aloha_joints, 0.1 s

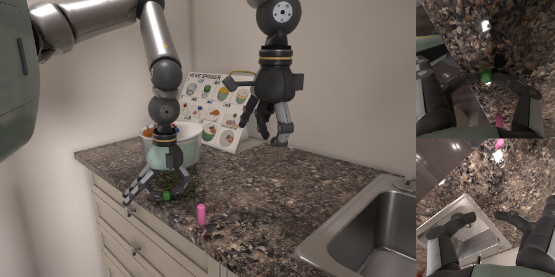R joints 120 -3 -119 75 -68 38 76, 564 41 200, -2 1 -100, -4 100 1, 30, tips 0 -25 129, 23 103 129, 0 22 131, -23 102 130. L joints -65 142 38 133 -50 -5 3, 355 221 8, -5 0 -100, 98 18 -5, 18, tips 0 20 129, 23 -100 132, 0 -16 131, -23 -103 128. Torso joints 797. Base. Camera 350 -475 386, 16 94 -31, 98 -18 -2
[-1.130, 2.480, 0.656, 2.321, -0.876, -0.088, 0.060, 0.14, 0.000, 0.020, 0.129, 0.023, -0.100, 0.132, 0.000, -0.016, 0.131, -0.023, -0.103, 0.128, 2.095, -0.056, -2.074, 1.309, -1.184, 0.655, 1.320, 0.24, 0.000, -0.025, 0.129, 0.023, 0.103, 0.129, 0.000, 0.022, 0.131, -0.023, 0.102, 0.130, 0.797, 0.000, 0.000, 0.000]

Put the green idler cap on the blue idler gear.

[-1.130, 2.480, 0.656, 2.321, -0.875, -0.088, 0.060, 0.11, 0.000, 0.020, 0.128, 0.023, -0.099, 0.133, 0.000, -0.012, 0.129, -0.023, -0.097, 0.133, 2.095, -0.057, -2.074, 1.309, -1.184, 0.655, 1.320, 0.24, 0.000, -0.025, 0.129, 0.023, 0.103, 0.129, 0.000, 0.023, 0.131, -0.023, 0.103, 0.129, 0.797, 0.000, 0.000, 0.000]
